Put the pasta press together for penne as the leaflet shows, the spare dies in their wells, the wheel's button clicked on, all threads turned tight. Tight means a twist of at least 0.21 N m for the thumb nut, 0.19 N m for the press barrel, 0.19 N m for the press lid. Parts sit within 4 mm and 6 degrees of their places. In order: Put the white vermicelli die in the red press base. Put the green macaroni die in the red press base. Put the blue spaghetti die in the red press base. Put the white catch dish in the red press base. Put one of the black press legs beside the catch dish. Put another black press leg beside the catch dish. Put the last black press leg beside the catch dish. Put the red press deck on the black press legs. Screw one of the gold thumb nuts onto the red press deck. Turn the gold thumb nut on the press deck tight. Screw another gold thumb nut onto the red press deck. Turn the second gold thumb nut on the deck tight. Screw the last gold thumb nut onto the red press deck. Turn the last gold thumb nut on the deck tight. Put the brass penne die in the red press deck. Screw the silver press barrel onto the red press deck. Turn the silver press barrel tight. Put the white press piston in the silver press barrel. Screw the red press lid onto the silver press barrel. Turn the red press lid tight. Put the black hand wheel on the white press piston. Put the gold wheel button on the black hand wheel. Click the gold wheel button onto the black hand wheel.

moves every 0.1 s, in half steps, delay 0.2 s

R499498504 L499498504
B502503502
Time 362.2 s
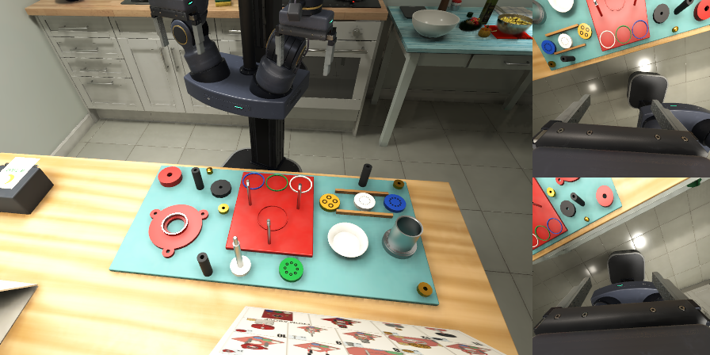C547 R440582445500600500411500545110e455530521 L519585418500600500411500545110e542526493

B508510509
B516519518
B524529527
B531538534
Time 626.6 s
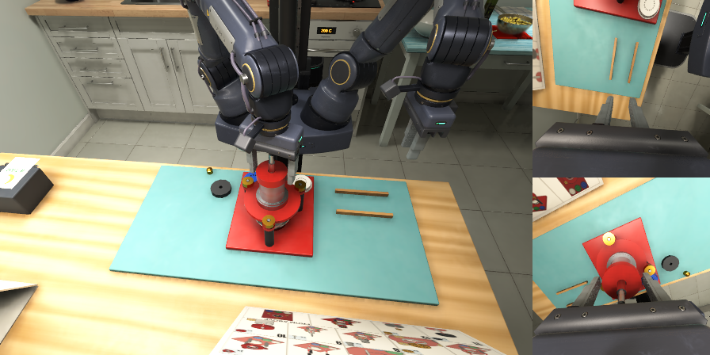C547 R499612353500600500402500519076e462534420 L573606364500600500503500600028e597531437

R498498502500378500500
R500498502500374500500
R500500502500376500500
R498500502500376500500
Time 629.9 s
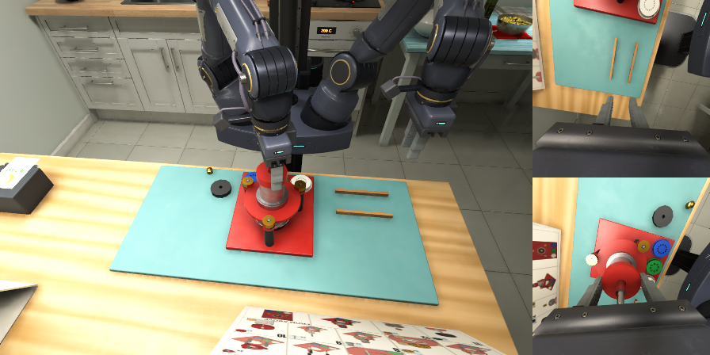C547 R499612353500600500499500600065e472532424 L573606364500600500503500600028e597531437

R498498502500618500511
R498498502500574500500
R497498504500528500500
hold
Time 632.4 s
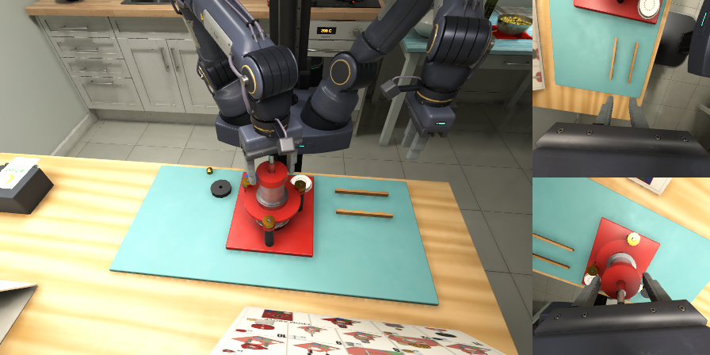C547 R499612353500600500417500445076e457535418 L573606364500600500503500600028e597531437

R497500504500374500500
R498498502500384500476
R500498502500422500500
hold
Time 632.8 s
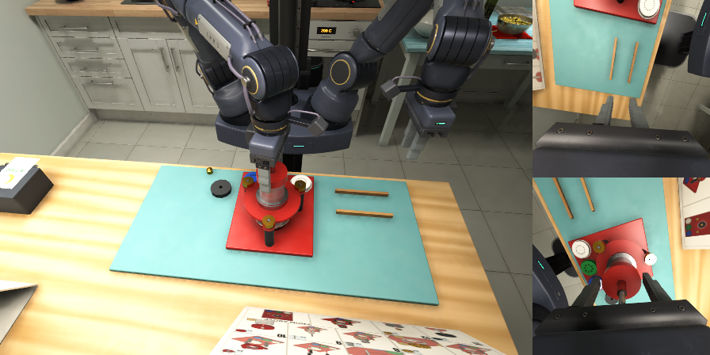C547 R499612353500600500491500400076e452538415 L573606364500600500503500600028e597531437

hold
hold
hold
hold
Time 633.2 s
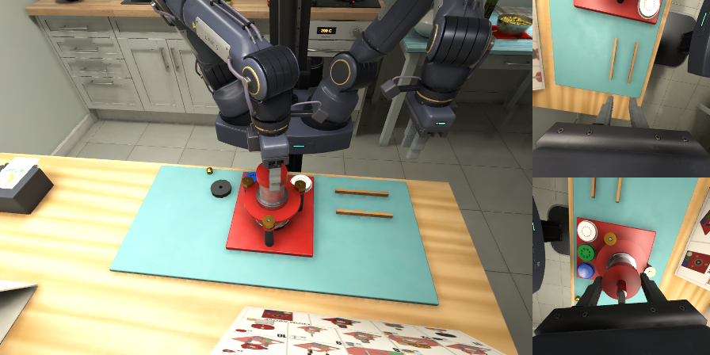C547 R499612353500600500514500401066e452538414 L573606364500600500503500600028e597531437

hold
R498498502500546500500
R498498502500590500500
R498498502500612500500
R498498502500612500500
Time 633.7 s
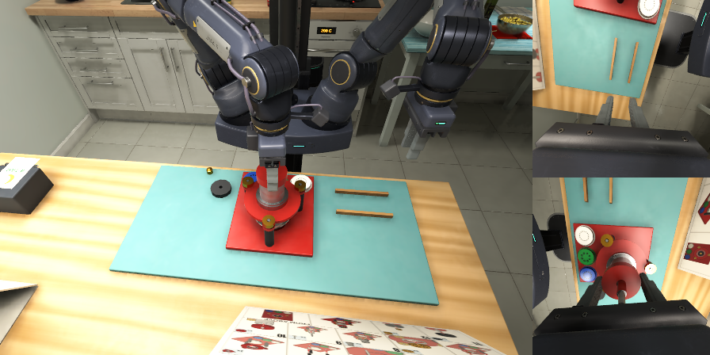C547 R499612353500600500482500402065e453537415 L573606364500600500503500600028e597531437

R498498502500612500500
R497498504500614500500
R497498504500612500500
R497498504500614500500
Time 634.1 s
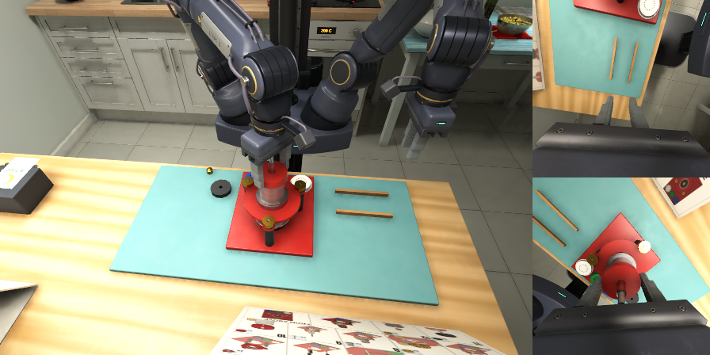C547 R499612353500600500417500445065e458535418 L573606364500600500503500600028e597531437

R499498504500612500500
R499498504500612500500
R499498504500616500500
R499498504500614500500
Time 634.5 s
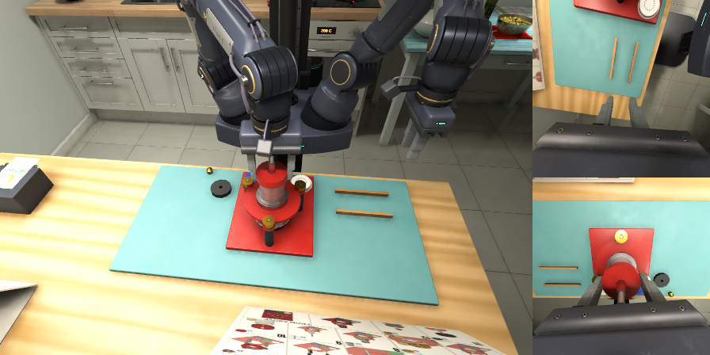C547 R499612353500600500403500523065e463534421 L573606364500600500503500600028e597531437

R499498504500614500500
R500498502500614500500
R500498502500614500500
R500498502500612500500
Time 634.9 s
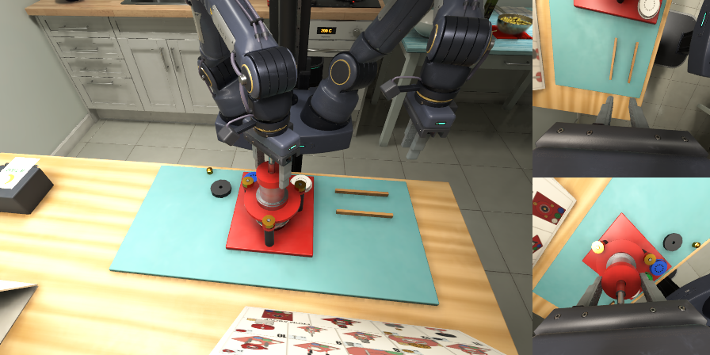C547 R499612353500600500451500587065e468532423 L573606364500600500503500600028e597531437

R500498502500612500500
R500498502500614500500
R500498502500598500500
R500498502500584500500
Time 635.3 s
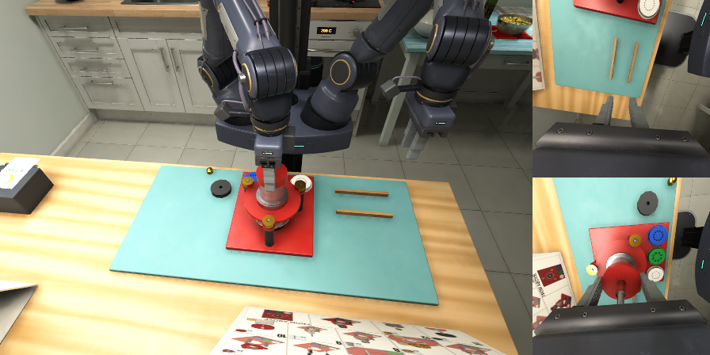C547 R499612353500600500530500595065e475532425 L573606364500600500503500600028e597531437

R500498502500564500500
R500498502500546500500
R500498502500526500500
R500498502500510500500
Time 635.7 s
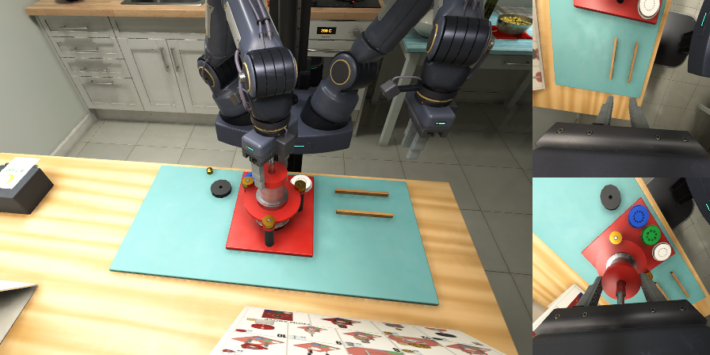C547 R499612353500600500571500571065e479532427 L573606364500600500503500600028e597531437

hold
hold
R500498502500502500511
hold
hold
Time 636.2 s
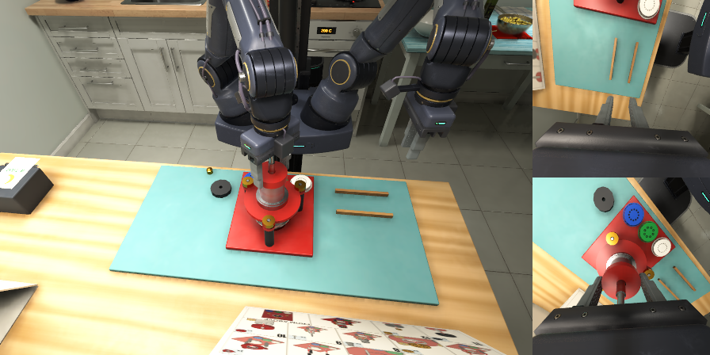C547 R499612353500600500574500568065e479532427 L573606364500600500503500600028e597531437

hold
hold
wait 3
R498478502500490500500
R493458507500480500500
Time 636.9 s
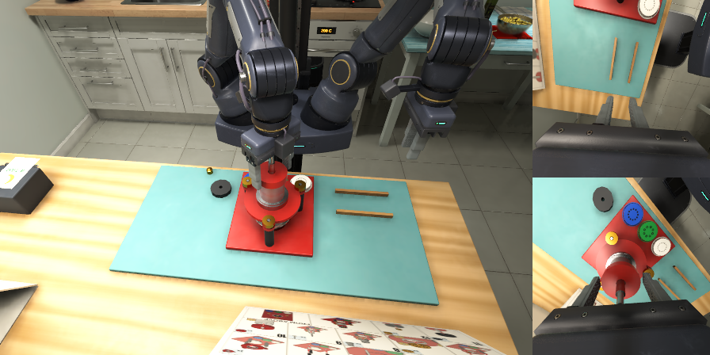C547 R499612353500600500574500567076e479533427 L573606364500600500503500600028e597531437

R466456526500476498500
R438468547500472500497
R417492561500470500500
R412518564500470500500
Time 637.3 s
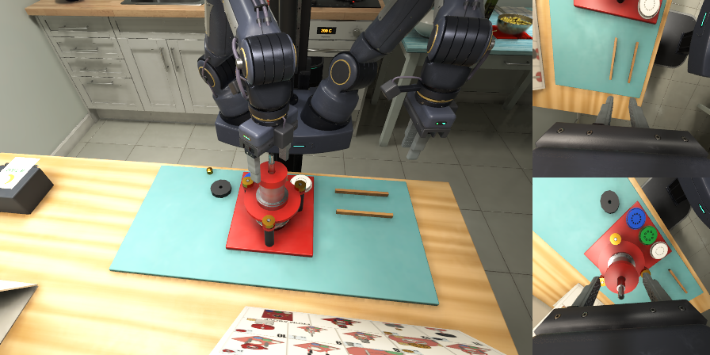C547 R495605356500600500564500577076e472528432 L573607364500600500503500600028e597531437

R412542562500472500500
R419556560500472500500
R430572554500470500500
R440584547500470500500
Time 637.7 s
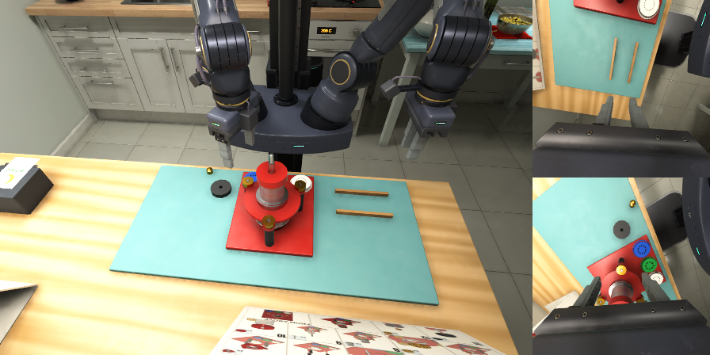C547 R477611369500600499546500589073e458524442 L573606364500600500503500600028e597531437

R452596537502470502500
R464600528500472502500
R476596518500470500500
R488578510500472500500
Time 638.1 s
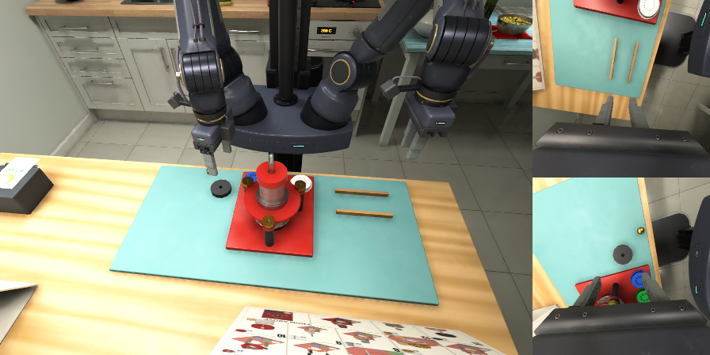C547 R465629378500600500526500597073e454525439 L573606364500600500503500600028e597531437

R495556505500474500500
R499538504500478500500
R500520502500484500500
R500508502498492500500
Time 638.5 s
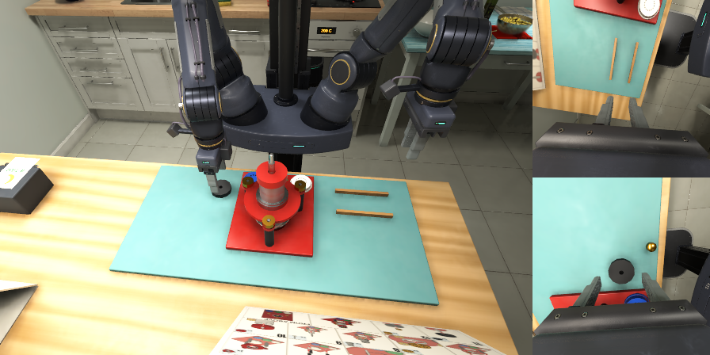C547 R463644379500600500506500600073e455528431 L573606364500600500503500600028e597531437

R500502502
R500500502500498500500
hold
R498498502500500500500
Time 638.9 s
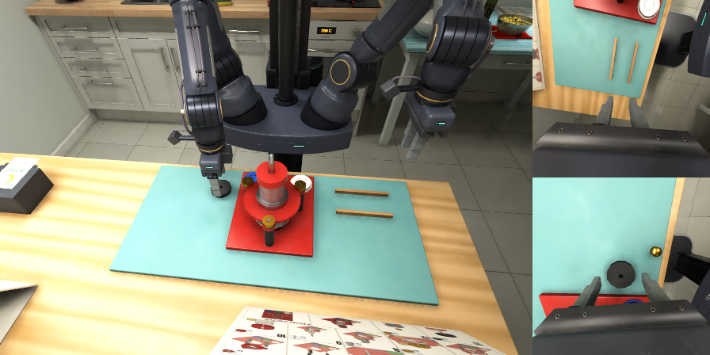C547 R463646379500600500501500600073e455528430 L573606364500600500503500600028e597531437

R498500502
R500510502
R500520502
R500526502
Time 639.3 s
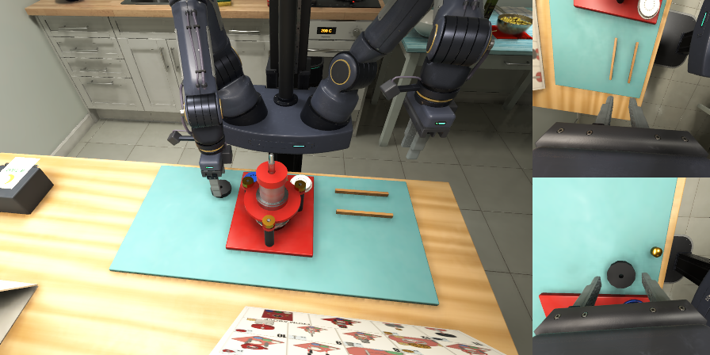C547 R463647379500600500500500600073e455529430 L573606364500600500503500600028e597531437

R500524502
R500518502
R500508502
R500502502
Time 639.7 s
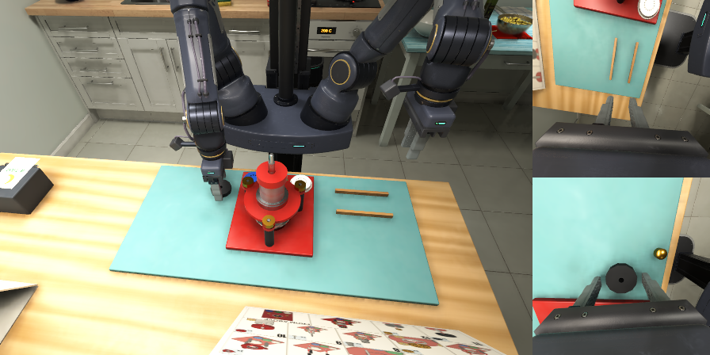C547 R463652379500600500501500600073e456530426 L573606364500600500503500600028e597531437

R500500502
R500500502500500500471
hold
hold
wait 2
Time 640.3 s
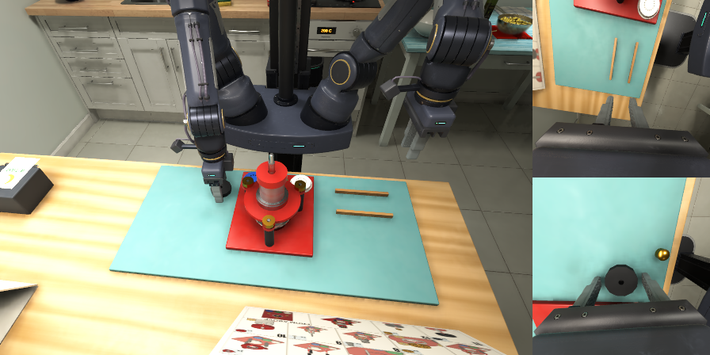C547 R463653379500600500501500600073e457531425 L573606364500600500503500600028e597531437

hold
hold
hold
hold
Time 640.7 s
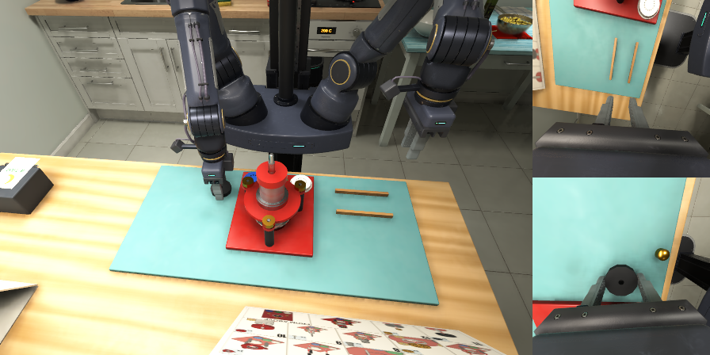C547 R463653379500600500501500600056e457531425 L573606364500600500503500600028e597531437

hold
R498482502500496500500
R500462502500492500500
R502436498500490500500
R507420495500488500500
R519402487500488500500
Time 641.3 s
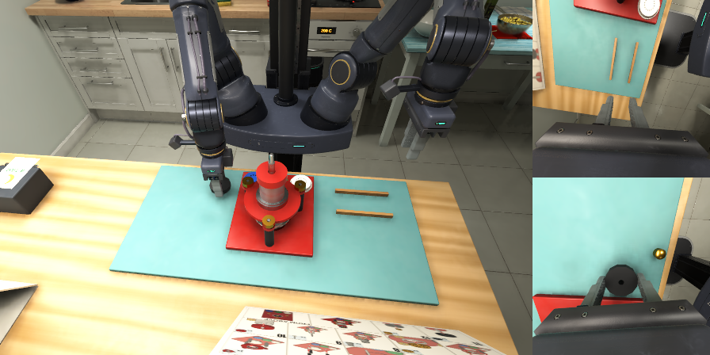C547 R463646379500600500496500600056e455528431 L573606364500600500503500600028e597531437

R528394481500488500500
R538392475500488500500
R545398470500486500500
R552400465500486500500
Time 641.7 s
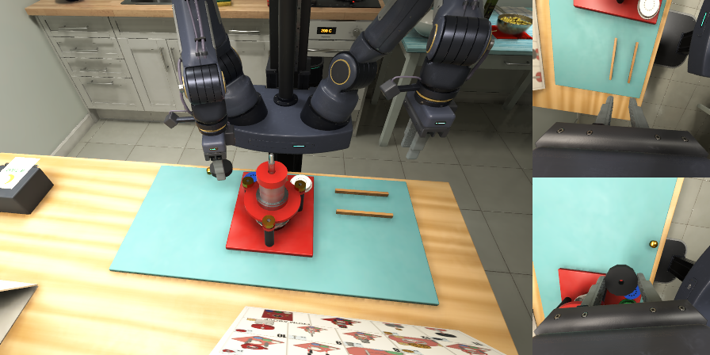C547 R469625375500600500487500599056e452525440 L573606364500600500503500600028e597531437

R556406462500488500500
R559412459500488500500
R564414455500486500500
R568420452500486500500
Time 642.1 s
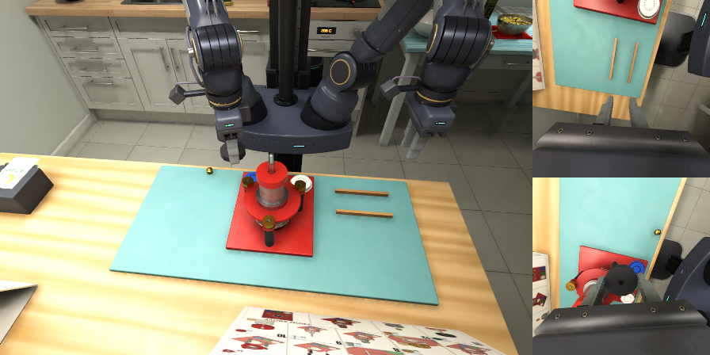C547 R480604367500600500478500598056e456525439 L573606364500600500503500600028e597531437

R569430450500488500500
R564454453500488500500
R554482462498488498500
R533508478498488498500
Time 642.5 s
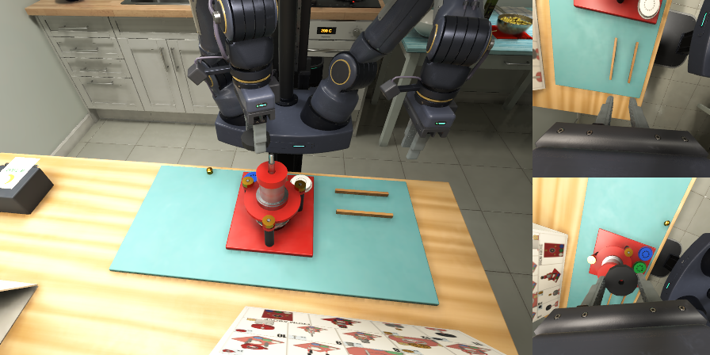C547 R495590357499600500469500595056e466529430 L573606364500600500503500600028e597531437

R510522492498490500500
R498520500500494500500
R497510504
hold
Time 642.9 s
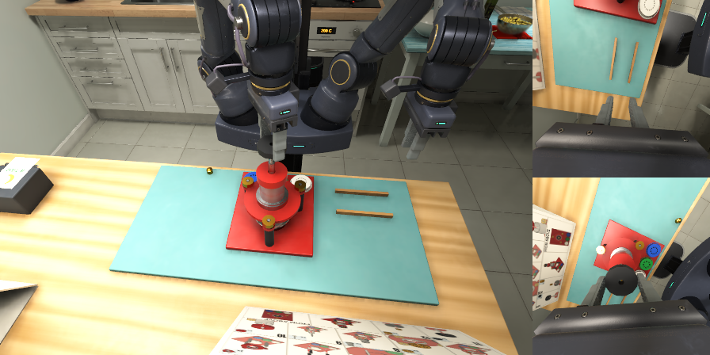C547 R499593353500600500462500593056e469531426 L573606364500600500503500600028e597531437

R500500502
R498500502
hold
hold
hold
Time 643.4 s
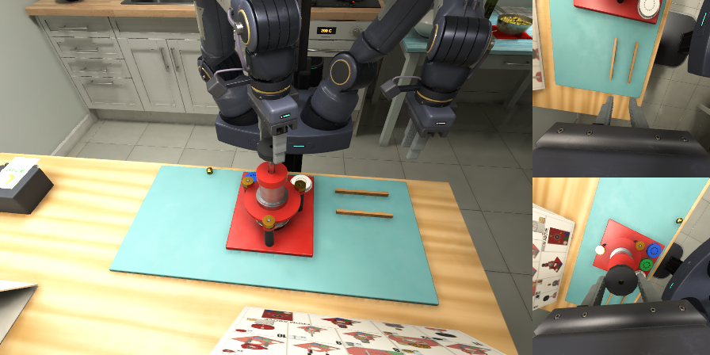C547 R499594353500600500462500592056e469531426 L573606364500600500503500600028e597531437

R498500502
R498504502
R497510504
R497512504
R497510504
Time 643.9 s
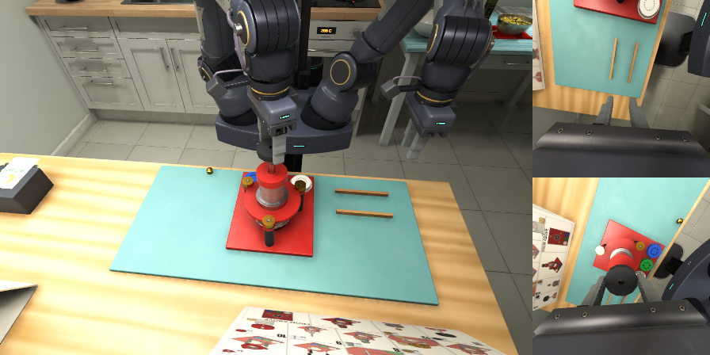C547 R499595353500600500462500592056e469531426 L573606364500600500503500600028e597531437

R500508502
R500510502
R500510502
R497512504
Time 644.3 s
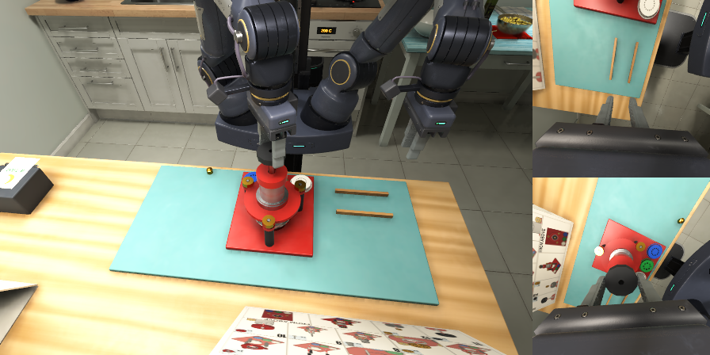C547 R499597353500600500462500592056e469531426 L573606364500600500503500600028e597531437

R497516504
R497522504
R497524504
R497524504
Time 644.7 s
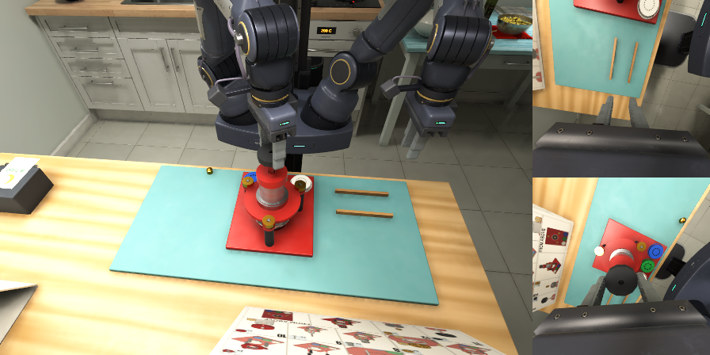C547 R499598353501600499462501592056e469531426 L573606365500600500503500600028e597531437

R497522504
R497524504
R497522504
hold
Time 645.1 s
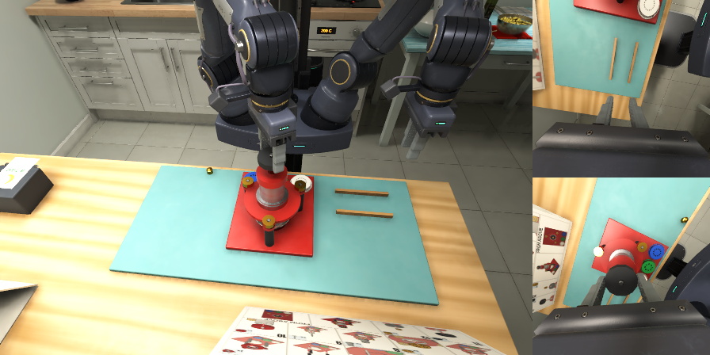C547 R499601353501600500462501592056e469531425 L573607364500600500503500600028e597531437

hold
R498512502
R498508502
R497506504
hold
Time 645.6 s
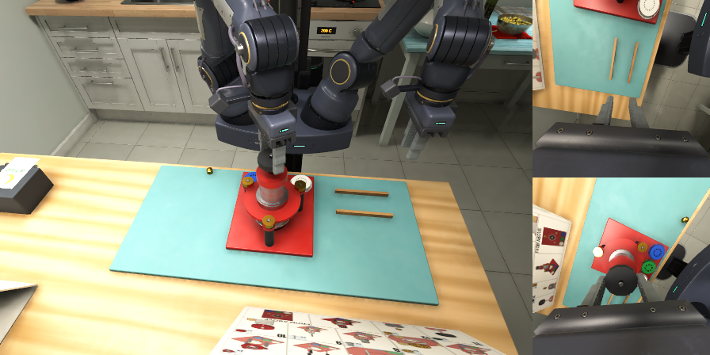C547 R499601353500600500462500592056e469531425 L573607364500600500503500600028e597531437

hold
R498498502500500500500
hold
hold
hold
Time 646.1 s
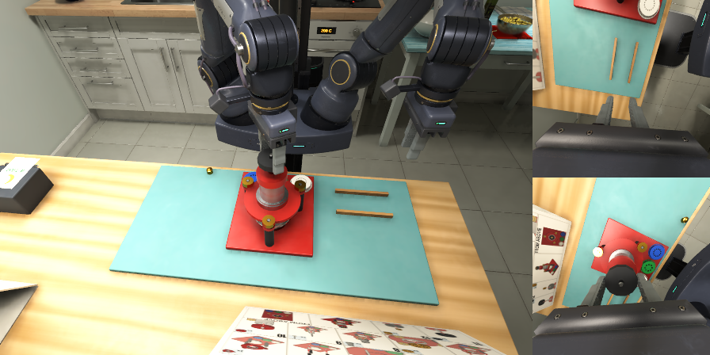C547 R499601353501600500462500592056e469531425 L573607364500600500503500600028e597531437

R499498504500500500514
hold
hold
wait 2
R498500502
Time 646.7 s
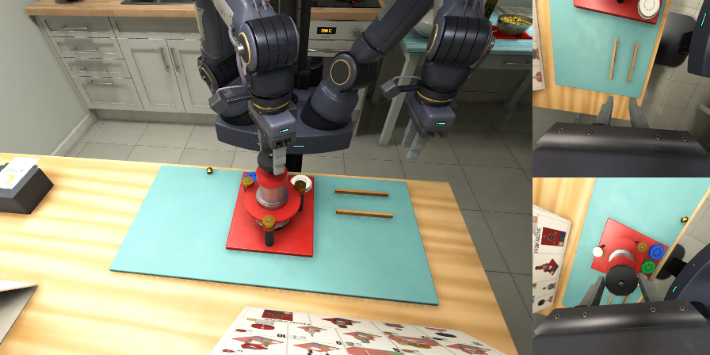C547 R499601353500600500462500592070e469531425 L573606364500600500503500600028e597531437

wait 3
R497482504500496500500
R495464507500492500500
R477452524500488500500
R455456544500488500464
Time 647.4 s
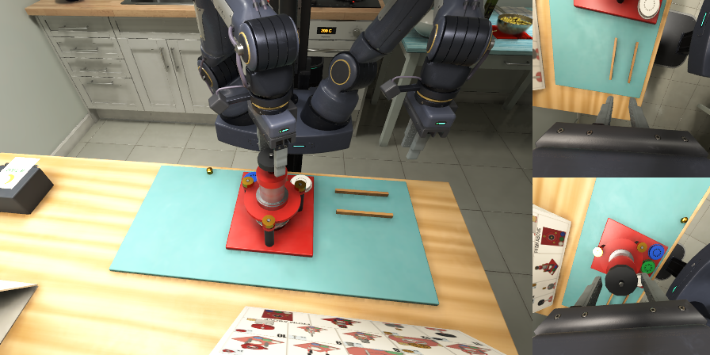C547 R499599353500600500460500592070e468531426 L573606364500600500503500600028e597531437

R435484563498488500500
R425518571500488500500
R423540573500488500500
R425550569500488500500
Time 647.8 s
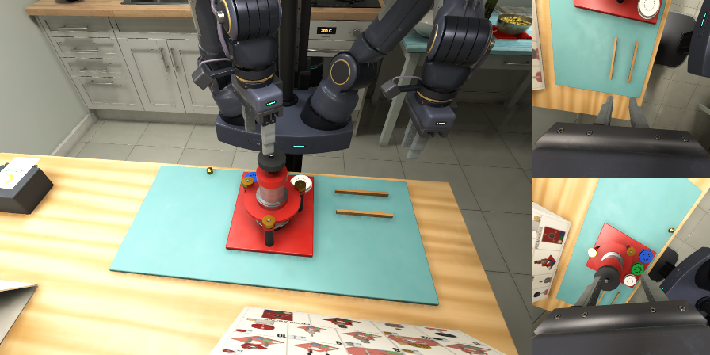C547 R489593363500600499452501588065e457525437 L573606364500600500503500600028e597531437

R427560569500488500500
R430564566502488500500
R432570564502488502500
R437572559500488502500
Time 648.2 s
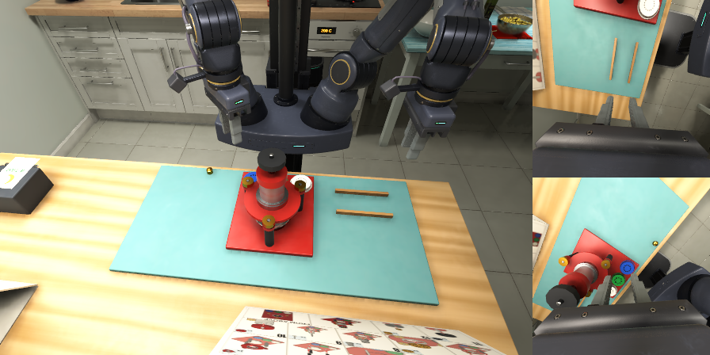C547 R474605377501600499445501583034e446523449 L573606364500600500503500600028e597531437

R442578556500488500500
R445582552500488500500
R452590548500486500500
R457594541500488500500
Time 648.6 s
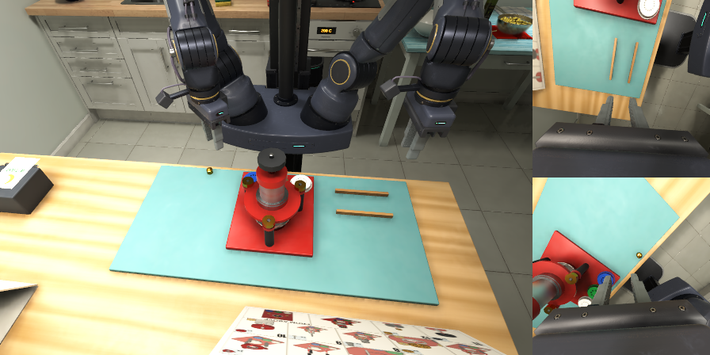C547 R461621389500600500437500578034e440524454 L573606364500600500503500600028e597531437

R470588531500488500500
R482574519500488500500
R492552511500488500500
R497536506500490500500
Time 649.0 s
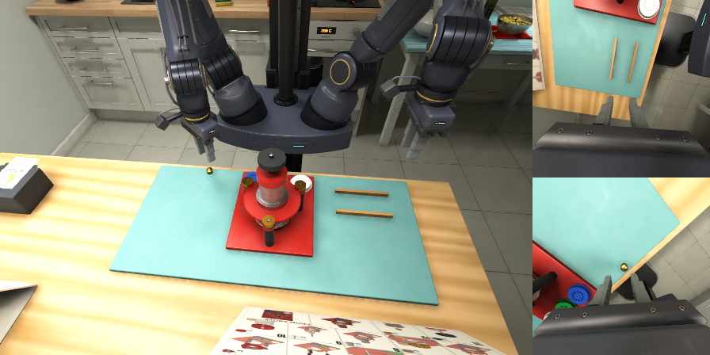C547 R453640396500600500431500572034e440525448 L573606364500600500503500600028e597531437

R500520502
R500510500500498502500
R500502502
hold
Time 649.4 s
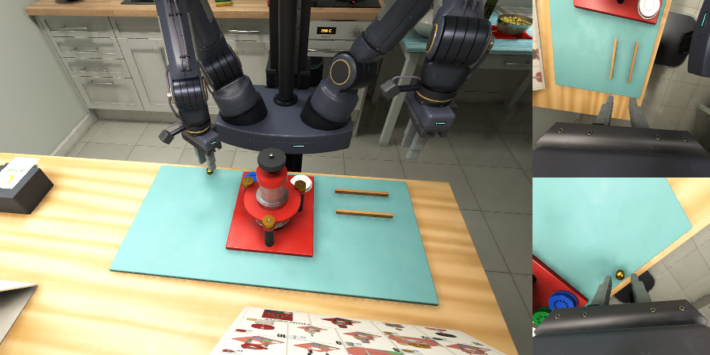C547 R452647397500600500427500568034e442526443 L573606364500600500503500600028e597531437

hold
hold
R502508500
R502518500
